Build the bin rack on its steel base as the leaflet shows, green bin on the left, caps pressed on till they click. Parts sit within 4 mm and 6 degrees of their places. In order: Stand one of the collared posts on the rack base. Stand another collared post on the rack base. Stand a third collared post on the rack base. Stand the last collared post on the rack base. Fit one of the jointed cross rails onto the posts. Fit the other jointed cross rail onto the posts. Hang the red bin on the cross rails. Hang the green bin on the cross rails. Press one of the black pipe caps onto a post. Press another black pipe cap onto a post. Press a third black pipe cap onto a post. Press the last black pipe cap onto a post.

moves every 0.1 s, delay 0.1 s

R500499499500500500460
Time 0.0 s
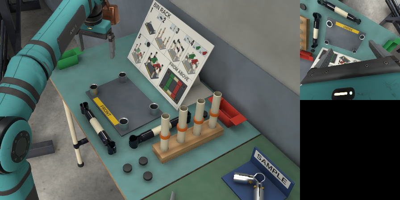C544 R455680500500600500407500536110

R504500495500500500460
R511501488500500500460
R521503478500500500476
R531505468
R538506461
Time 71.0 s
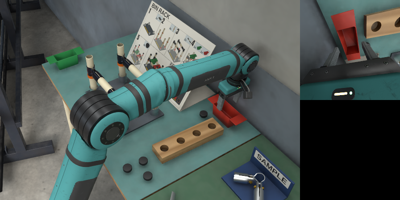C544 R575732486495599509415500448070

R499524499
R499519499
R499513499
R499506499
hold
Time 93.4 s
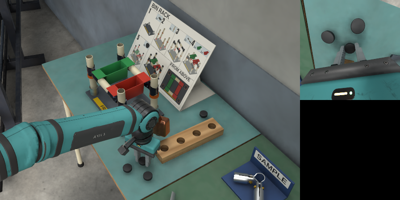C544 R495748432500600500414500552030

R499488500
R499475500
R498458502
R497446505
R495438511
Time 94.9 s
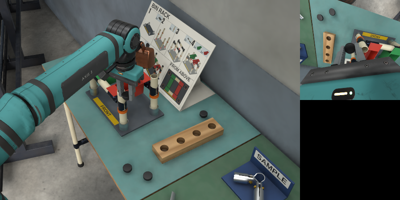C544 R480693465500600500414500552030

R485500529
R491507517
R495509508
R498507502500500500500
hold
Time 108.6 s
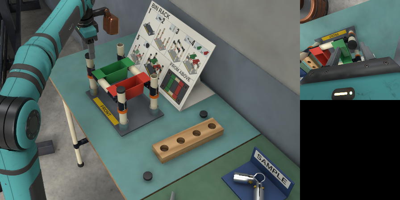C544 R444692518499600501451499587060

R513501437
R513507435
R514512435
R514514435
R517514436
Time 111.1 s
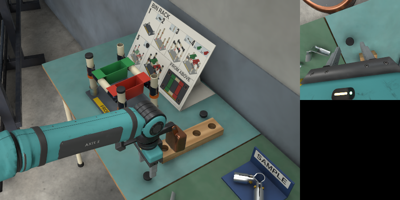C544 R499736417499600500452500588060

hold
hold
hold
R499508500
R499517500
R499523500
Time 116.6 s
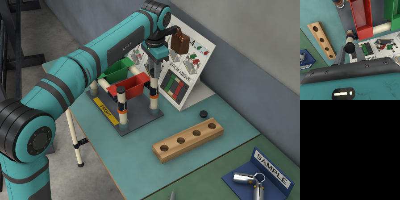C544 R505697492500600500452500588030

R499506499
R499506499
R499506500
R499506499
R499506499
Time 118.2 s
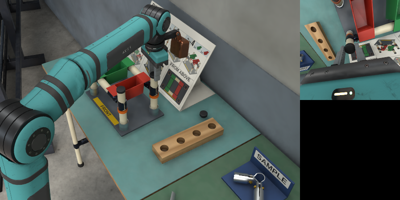C544 R505701492500600501452500587045

R499495498501500500500
R499495499
R499488499
R500478499
R505469499
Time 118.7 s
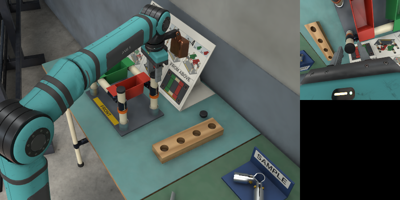C544 R505698492500600501452499587045

R512469499500501500500
R523483498500505500500
R532500497500510500500
R537513496500516500500
R538518496500519500500
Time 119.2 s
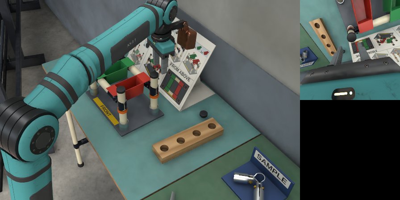C544 R514691492500600502458499591045

R537520497499522500500
R536521497499523500500
R536521497499523499500
R536521497500522499500
R536521497500522499500
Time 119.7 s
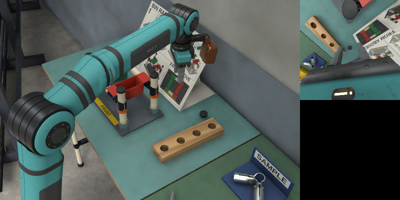C544 R530701491500600500490500600045

R535522497500523500500
R535522497500523500500
R535523497499522500500
R534531497499520500500
R532540497500516500500
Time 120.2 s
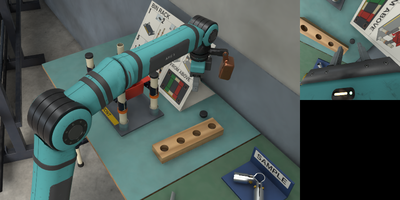C544 R546711489500600500524500597045

R522548498500510499500
R512551498500505499500
R503545499
R500535499
R499524499
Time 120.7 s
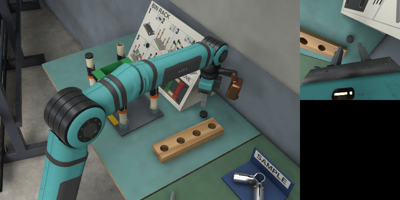C544 R554732489500600500536500593045

R499515499
hold
R499502500
hold
hold
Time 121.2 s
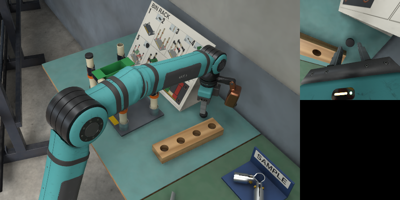C544 R554738489501600500536500593045

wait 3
R498498499
hold
R498498500
hold
hold
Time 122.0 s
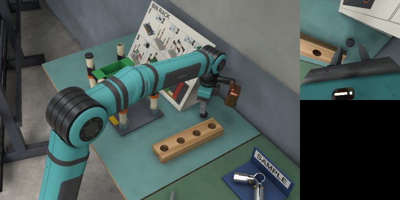C544 R554737489501600500536500593045

hold
R499507499
R499516499500500501500
R500522500
R500521500
R499516499
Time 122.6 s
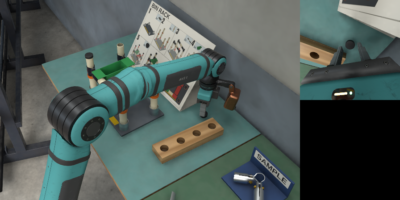C544 R554743489500600500536500593045

R498511499
hold
R499502500
hold
R499499499500500500460
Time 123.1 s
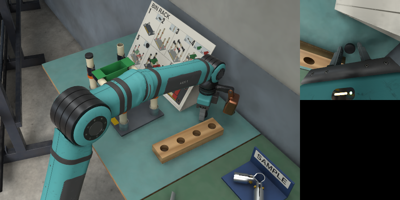C544 R554748489500600500536500593045

R499498499500500500460
R499498499500500500460
hold
hold
R499499500500500499467
hold
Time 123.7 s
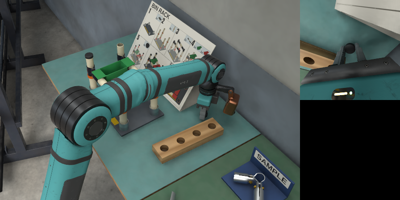C544 R554747489500600500536500593030

hold
hold
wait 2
R499487500
R499474500
R498455500501500500500
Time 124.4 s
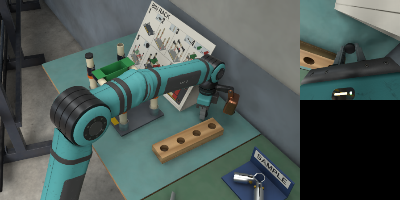C544 R554746489500600499536500593030

R497442500
R493435503
R488433507
R479436513
R470441517
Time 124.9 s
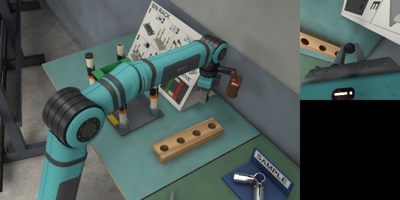C544 R552721491500600500536500593030

R460451523
R453460529
R447471533
R444479535
R442484535
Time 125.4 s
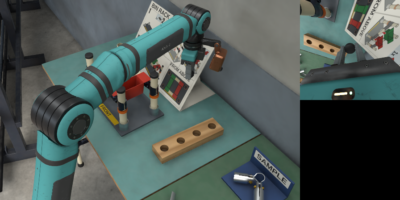C544 R533703502500600500536500593030

R442487536
R441489536
R441490536
R441490536
R441489536
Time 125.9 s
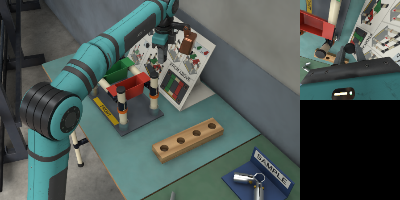C544 R508698518501600500536500593030

R441489536
R442489536
R444490535
R448492532
R456496527
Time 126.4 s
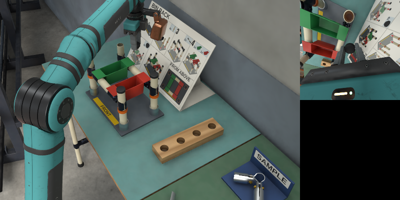C544 R483693535501600500536500593030

R466500520
R478504512
R488506506
R495505502
hold
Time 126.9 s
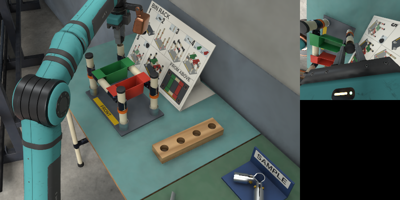C544 R471695542500600500536500593030

hold
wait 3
R501499499
R502499498
hold
hold
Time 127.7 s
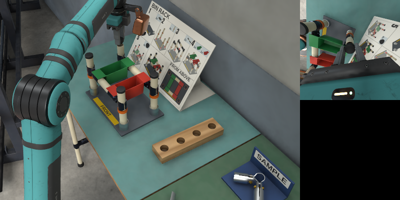C544 R472695542500600500536500593030

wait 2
R499500499
R499502499
R499505499
R500506499
R500506499
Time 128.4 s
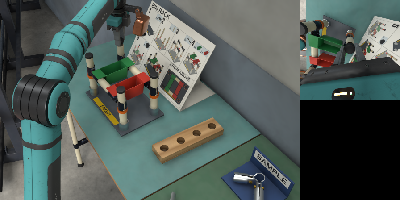C544 R471697542500600500536500593030

R500506499
R500506499
R500506499
R500505498
R500505498
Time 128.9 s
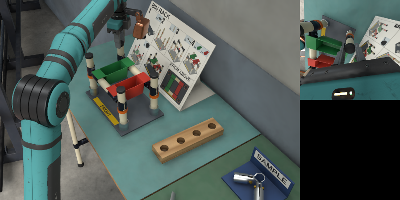C544 R471699542500600500536500593030

R500508499
R500510500
R500513500
R500514500
hold
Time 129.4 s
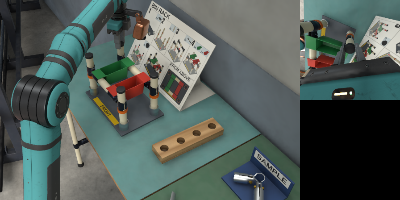C544 R471700541500600501536499593030

hold
R500507500
R500500499500500500515
R499499499
R499498498
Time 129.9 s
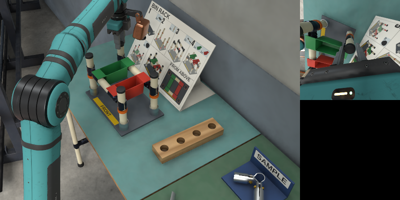C544 R471701542500600501536499593045

hold
R500495498
R500488499
R499478497500500500515
R496467489
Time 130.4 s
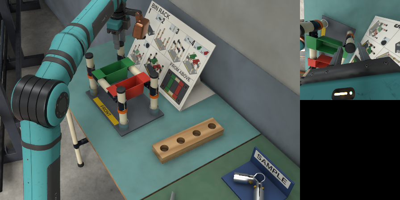C544 R471697542500600501536499593049

R493460480
R488456469
R485455462
R484458459499500500500
R486462461
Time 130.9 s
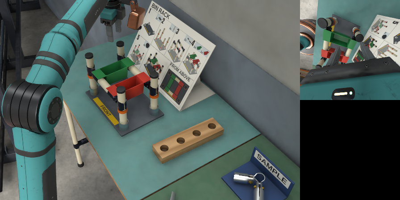C544 R466679529500600501536499593060

R488471467
R490481474
R493492482
R496499489
R498501494
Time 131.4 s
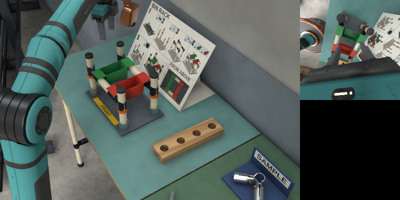C544 R462672519500600500536500593060

hold
hold
hold
hold
hold
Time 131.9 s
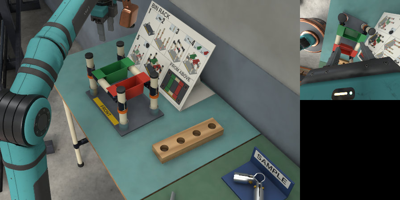C544 R462672518500600500536500593060

hold
hold
hold
hold
hold
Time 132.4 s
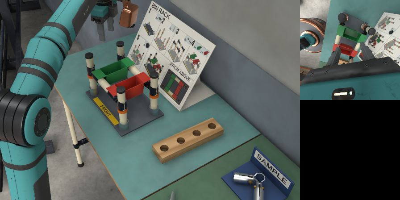C544 R462672518500600500536500593060

done
